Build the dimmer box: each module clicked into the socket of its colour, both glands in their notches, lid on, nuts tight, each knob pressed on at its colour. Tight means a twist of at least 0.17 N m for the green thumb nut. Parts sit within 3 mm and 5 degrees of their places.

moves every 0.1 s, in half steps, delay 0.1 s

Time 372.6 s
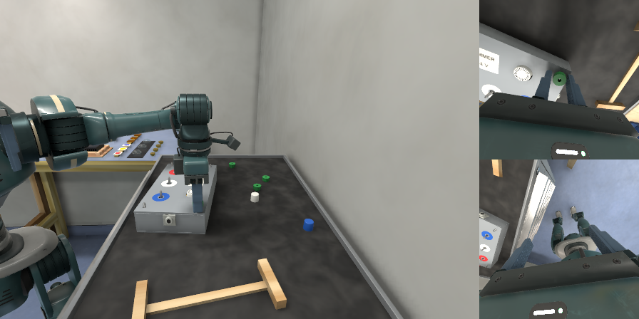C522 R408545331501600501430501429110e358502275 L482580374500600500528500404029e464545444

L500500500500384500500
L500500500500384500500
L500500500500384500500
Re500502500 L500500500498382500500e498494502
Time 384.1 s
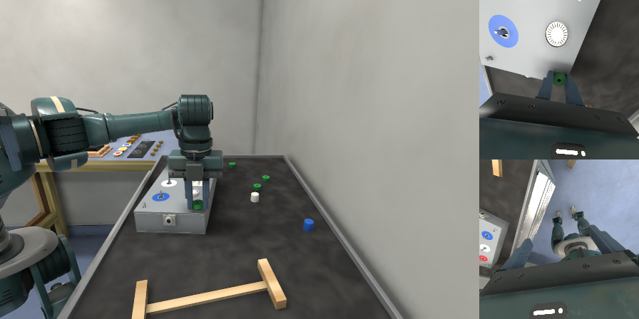C522 R408545331501600501430501429110e358503275 L482581373500600500600500506023e464545444

L500500500500502500506
hold
hold
L500492502
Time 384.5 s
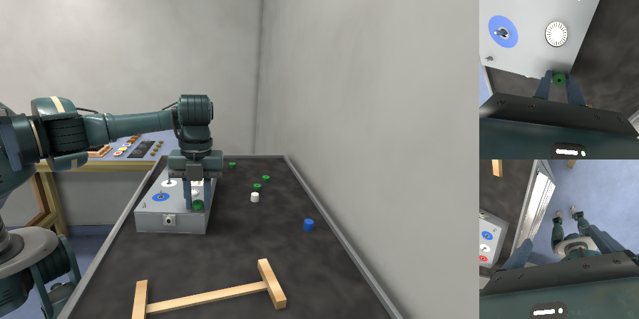C522 R408545331501600501430501429110e358503275 L482581373500600500600500505029e464545444

L500480502498500498500
L509466513492492497507
L525452532484478495500
L543456558484460495500
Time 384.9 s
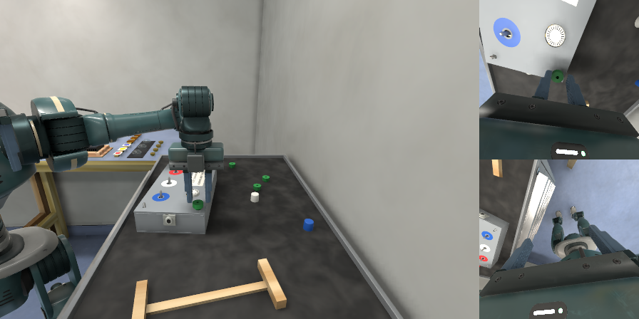C522 R408545331501600501430501429110e358503275 L483577374501600497600499507029e463545445

L557476579490442497500
L566494590496434500500
L571502596500432502500
L571502596500432502500
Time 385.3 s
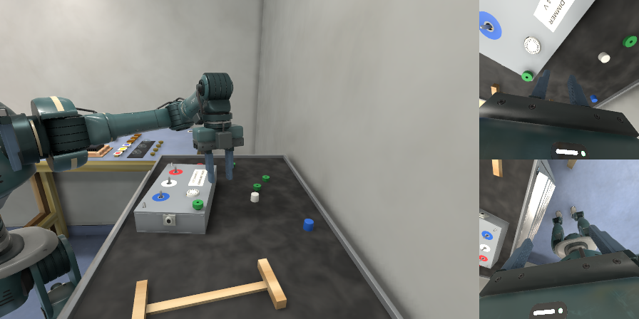C522 R408545331501600501430501429110e358503275 L495571391505599490588500548036e456546454

L571500594500430500500
L571500594498430500500
L571500596498432500500
L564512587502438504500
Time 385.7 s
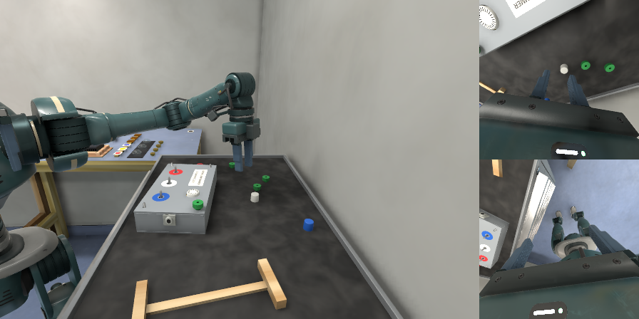C522 R408545331501600501430501429110e358503275 L510571411508599492554502584036e453547458

L552534570509448511500
L536546545509466515500
L520542522507484511500
L507528505505496506500
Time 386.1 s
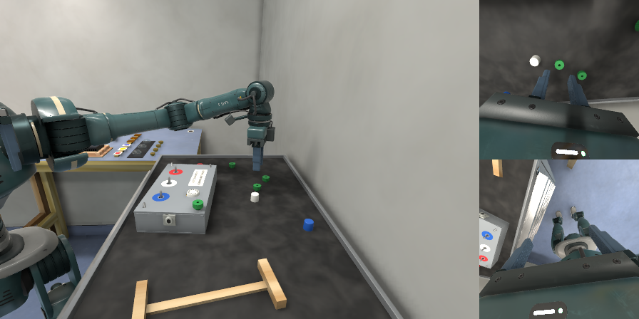C522 R408545331501600501430501429110e358503275 L520578424501600498524501597036e455547456

L500516500
L500508498
L500506498
hold
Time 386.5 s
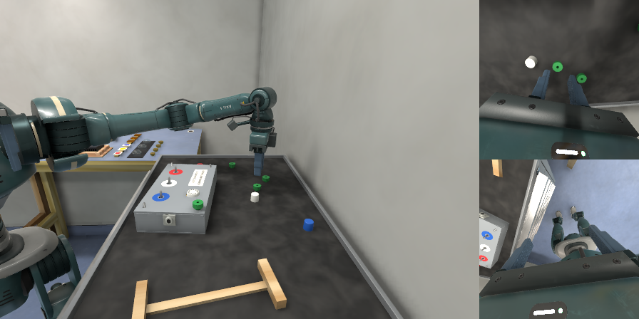C522 R408544331501600501430501429110e358502275 L521581424500600500523500597036e455547455

hold
hold
L500512498
L500526498
L498546498
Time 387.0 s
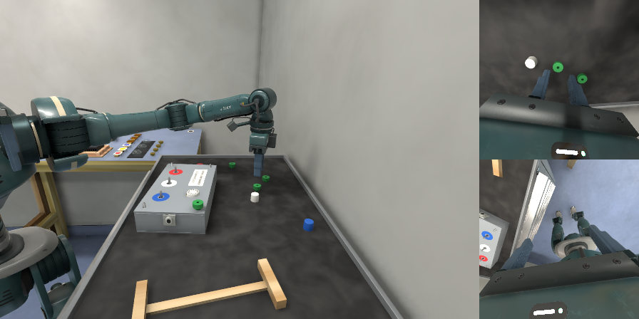C522 R408545331501600501430501429110e358503275 L521582424500600500523500597036e455547456

L498556500
L500550500
L500536500
L500520500
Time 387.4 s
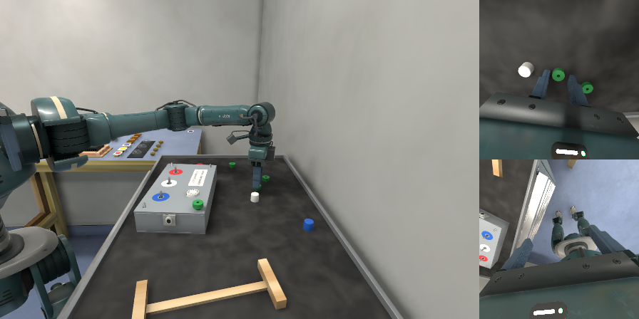C522 R408545331501600501430501429110e358503275 L520592424500600500523500597036e454548457

hold
hold
L500500500500500500476
hold
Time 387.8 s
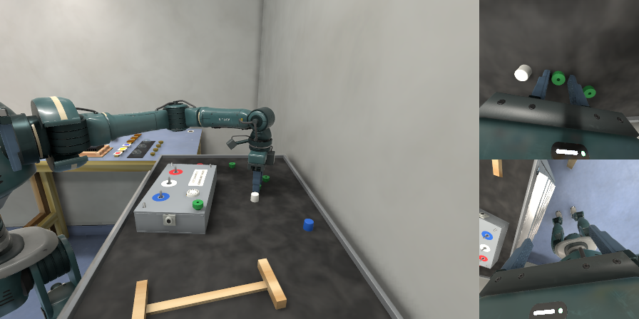C522 R408545331501600501430501429110e358503275 L520595424500600500523500597036e453548457

hold
hold
hold
hold
L500486500
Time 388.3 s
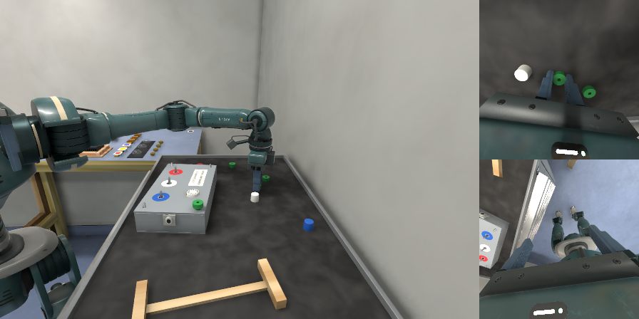C522 R408545331501600501430501429110e358503275 L520595424500600500523500597023e453548457

L500466498
L500436498
L498414496500498498500
L480404484493488491500
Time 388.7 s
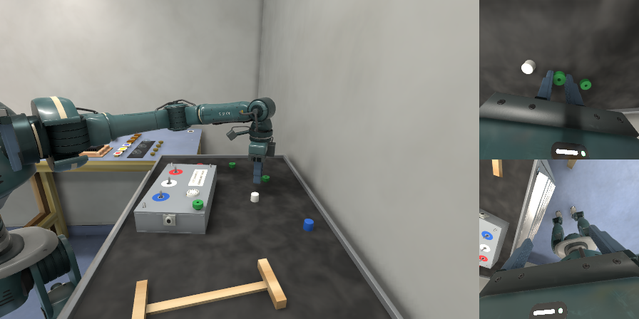C522 R408545331501600501430501429110e358503275 L520585423500600500523500597023e454548457

L457412468486474483500
L429442450485460487500
L410474434488450497500
L403492424488444505500
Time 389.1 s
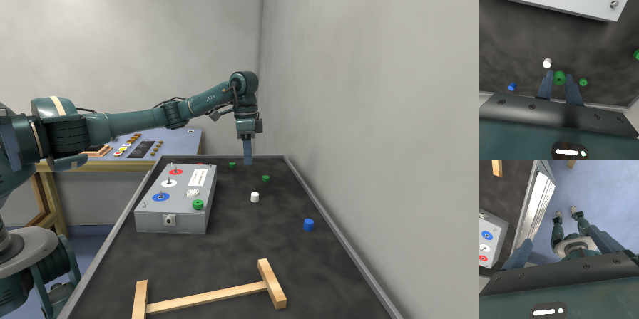C522 R407544331501600501430501429110e358503275 L512571418510599494507506600023e450547460

L401496422487444509500e489506513
L399496425487444511500e497506506
L399496425487444513500e502504498
L401496424489444515500
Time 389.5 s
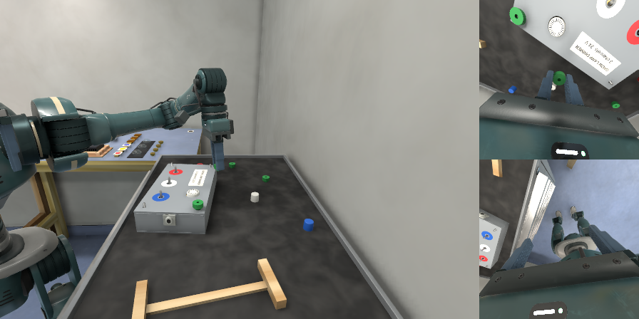C522 R408544331500600501430501429110e358503275 L489569401509599489463513592023e447548463

L401496422489444515500
L399496423491444517500
L399496425493444517500
L405496428505448516500
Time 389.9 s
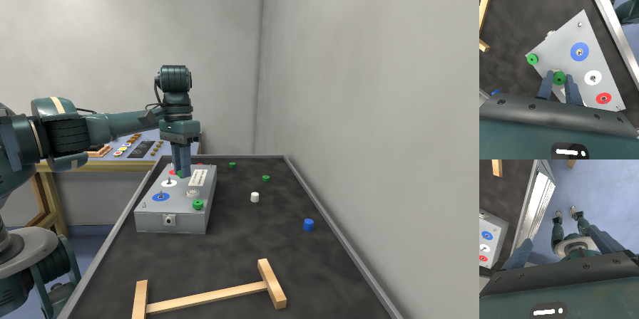C522 R408545331501600501430501429110e358503275 L468568386504599486429513569023e450547460

L414496433515452515500
L437496449519464510500e562480412
L459498468516478505500e540478434
L481504486510490501500
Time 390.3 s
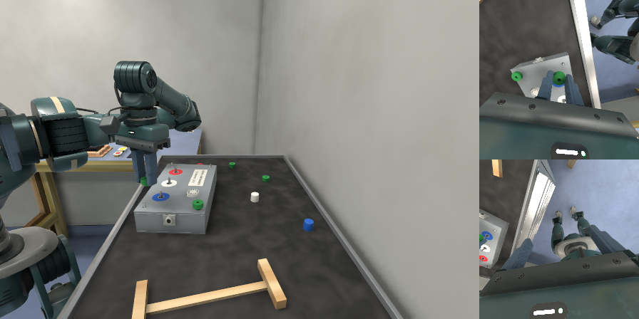C522 R408544331501600501430501429110e358503275 L453567374501600497411502545023e463544445

L494510497
L500510500
L500508500
hold
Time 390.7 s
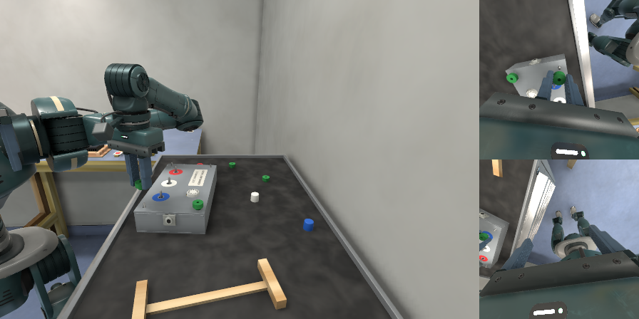C522 R408545331501600501430501429110e358502275 L452568374500600500410500543023e465543441

L500502500
L500502500
hold
hold
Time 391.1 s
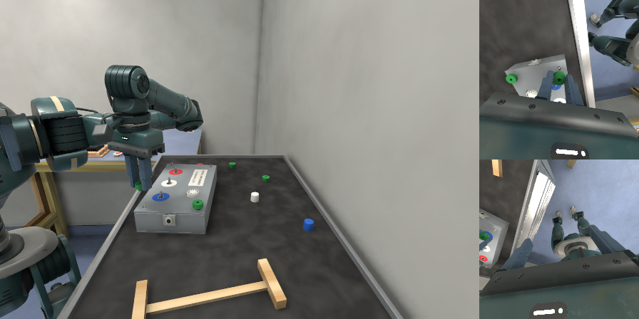C522 R408545331501600501430501429110e358503275 L452569374500600500410500543023e465543442

hold
L500508502
L500526504
L501540506
L500542504
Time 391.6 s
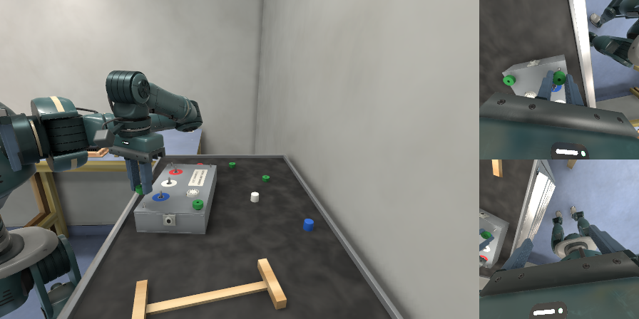C522 R408545331501600501430501429110e358503275 L452572374500600500410500543023e464544443

L500532502
L500520500
L500506500
L500502500
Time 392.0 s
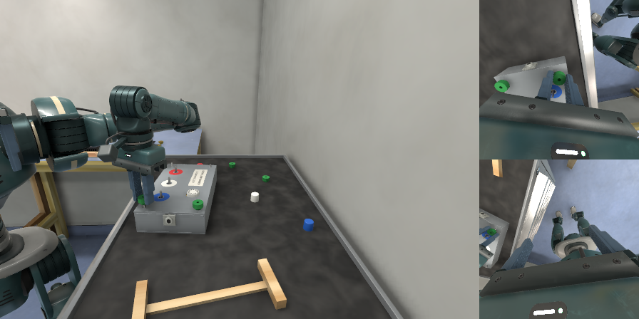C522 R408545331501600501430501429110e358502275 L452578374500600500410500543023e463545445

L500504500
L500508500
L500506500
L500504500
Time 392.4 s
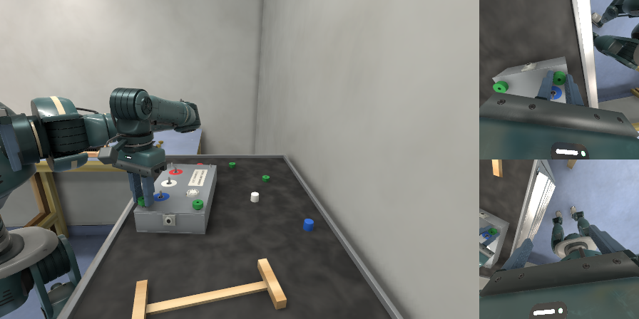C522 R408545331501600501430501429110e358503275 L452579374500600500410500543023e463546446

L500506500
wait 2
L500506500500522500500
L500506500500550500500
L500506500500582500500
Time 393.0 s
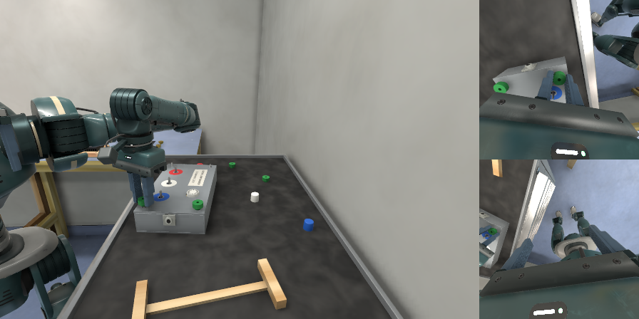C522 R407545331501600501430501429110e358502275 L452579374500600500412500547023e463546446

L500506500500604500500
L500506500500614500500
L500506500500618500500
L500506500500618500500
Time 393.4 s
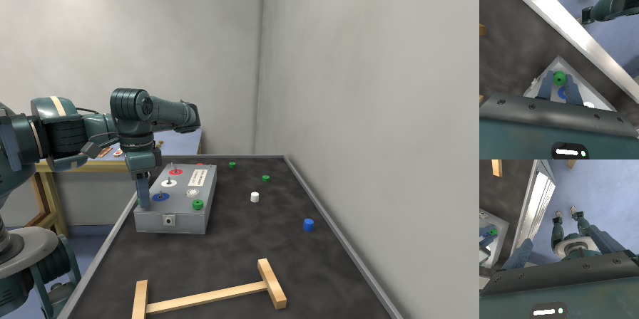C522 R407545331501600501430501429110e358503275 L452579374500600500460500592023e463546446

L500506500500618498500
L500506500500618498500
L500506500500618500500
L500506500500618500500
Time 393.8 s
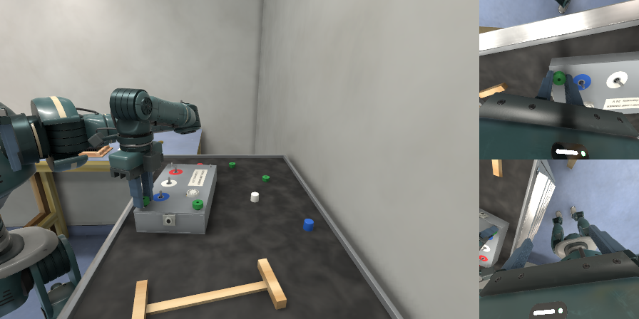C522 R407545331501600501430501429110e358503275 L452579374500600500541500591023e463547445

L500506500500620500500e496498502
L500506502500620500500
L500506502500618500500
L500506502502618498500
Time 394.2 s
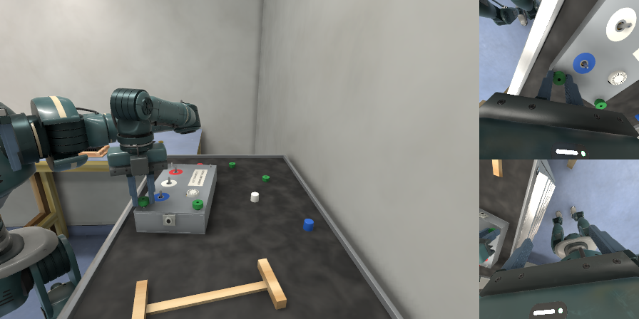C522 R407544331501600501430501429110e358502275 L452579374500600500595500530023e463547446

L500506502500618498500
L500506502500618500500
L500506502500618500500
L500506502500618498500
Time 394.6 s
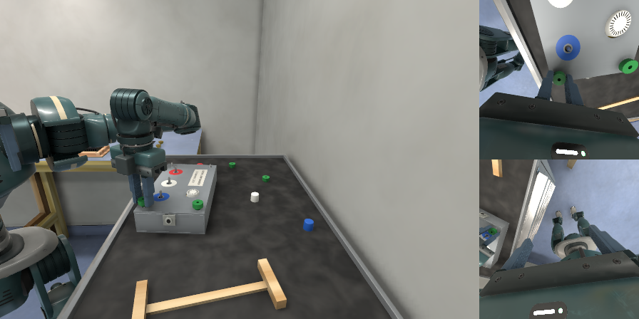C522 R407545331501600501430501429110e358502275 L452579374500600500586500450023e463547445

L500506502502618498500e498498500
L500506500500618498500
L500506500500618500500
L500506500502618500500
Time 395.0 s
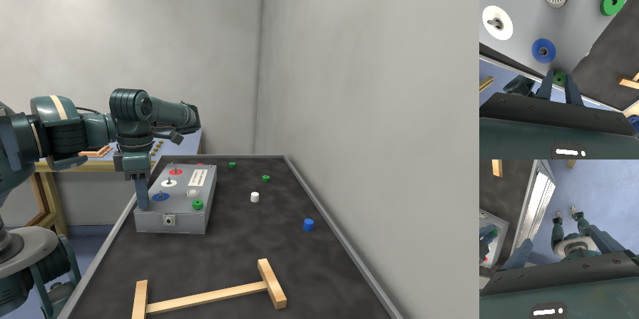C522 R407544331501600501430501429110e358502275 L452579374500600500521500402023e463547445

L500506500500618500500
L500506500500620500500
L500506500502620500500
L500506500500618500500
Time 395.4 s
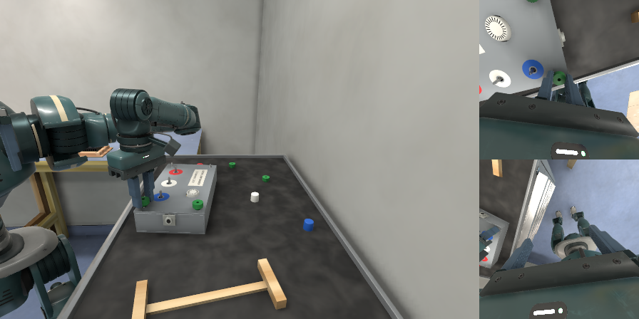C522 R407545331501600501430501429110e358502275 L452579374500600500450500413023e463548445

Re500502500 L500506500500614500500e498496502
L500506500500596498500
L500506500500570500500
L500506500500538500500
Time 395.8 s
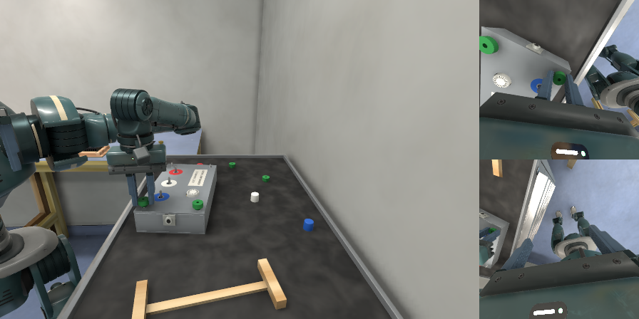C522 R407545331501600501430501429110e358502275 L452579374500600500401500483023e463547445

hold
L500506500502504500500
hold
hold
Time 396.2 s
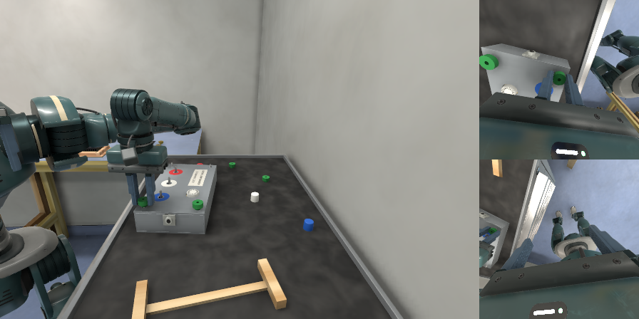C522 R407544331501600501430501429110e358502275 L452579374500600500400500500023e463547445

L500500500500500500500
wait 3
L500502500500478500510
L500504500500450500506
L500504500500420500500
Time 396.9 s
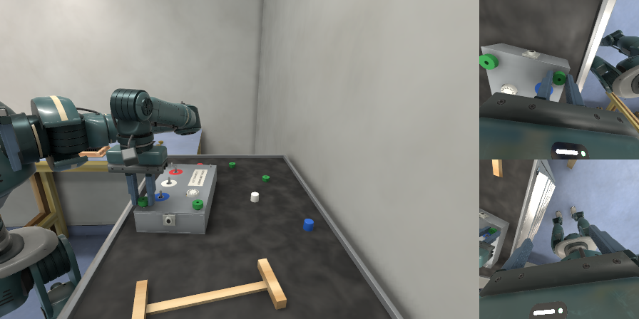C522 R408544331501600501430501429110e358502275 L452579374500600500400500495029e463547445

L500502500500398500500
L500500500500386500500
L500500500500384500500
L500500500500384500500
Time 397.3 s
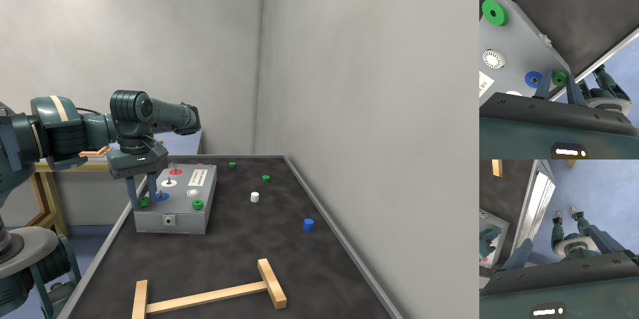C522 R408544331501600501430501429110e358502275 L452580374500600500425500434029e463548445

L500498500500384500500
L500498500500384500500
L500500500498384500500
Re500500500 L500500500498384500500e496492504
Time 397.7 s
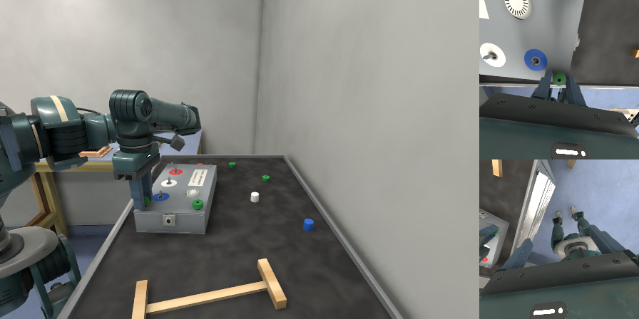C522 R408544331501600501430501429110e358502275 L452580374500600500498500400029e463548445

L500500500500382502500
L500498500500382502500
L500500500500384500500
L500500500500384500500
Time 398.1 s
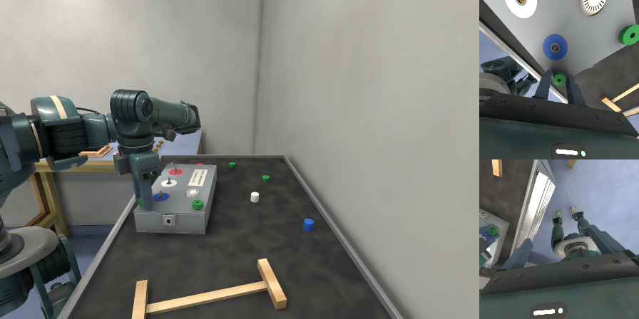C522 R408545331501600501430501429110e358502275 L452580374500600500573500432029e463547445

L500500500500384500500
L500498500500384500500
L500498500500384500500
L500500500500384500500
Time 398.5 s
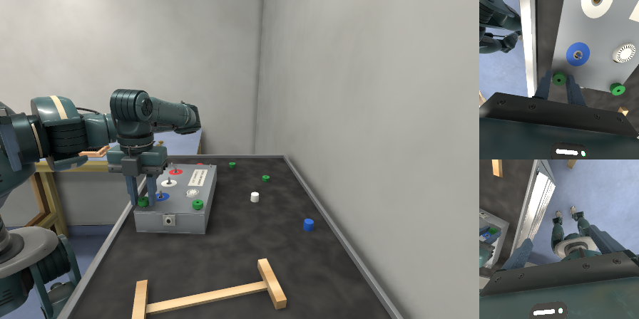C522 R408544331501600501430501429110e358502275 L452580374500600500600500498029e463547445

L500500500500384500500
L500500500500384500500
L500500500500384500500e496494502
L500500500500384500500
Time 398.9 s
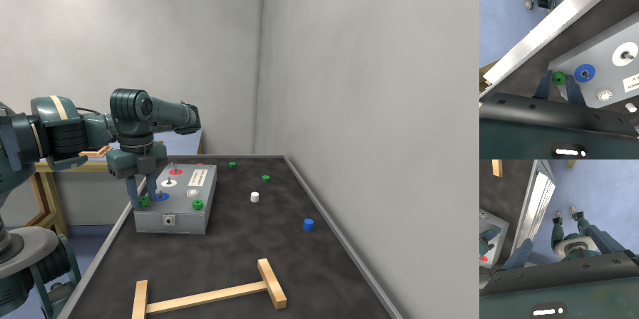C522 R408545331501600501430501429110e358502275 L452579374500600500569500572029e463547445

L500498500500384500500
L500500500500382500500
L500498500500382500500
L500500500500384500500
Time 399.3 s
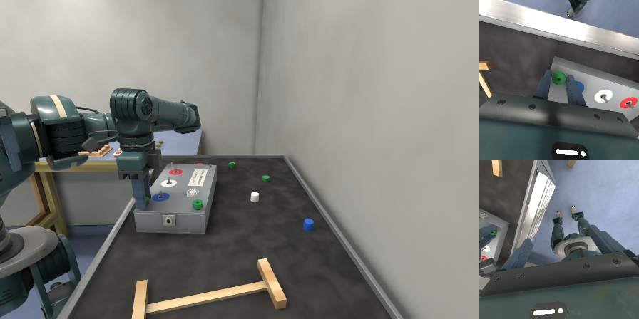C522 R408545331501600501430501429110e358502275 L452579374500600500482500598029e463546445

L500500500500388500500
L500500500500406500500
L500498500500436500483
L500500500500486500500
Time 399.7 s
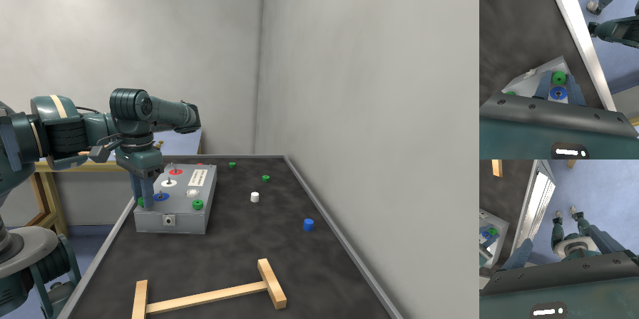C522 R408545331501600501430501429110e358502275 L452579374500600500419500558029e463546445

L500500500500534500500
L500500500500578500500
Re500502500 L500500500500604500500e498496502
L500500500500614500500
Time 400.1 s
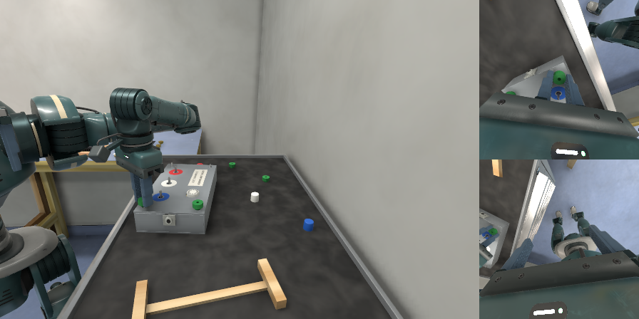C522 R408545331501600501430501429110e358502275 L452579374500600500429500570023e463547445

L500500500500616500500
L500500500500616500500
L500500500500616500500
L500500500500618500500
